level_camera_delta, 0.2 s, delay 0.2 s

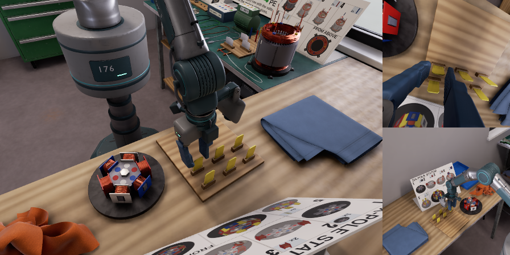R 45 478 379, 9 99 7, 82 -12 56, 35. Camera 1358, 2 71 70, 100 -3 0

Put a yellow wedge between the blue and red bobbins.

R499510498500500500500
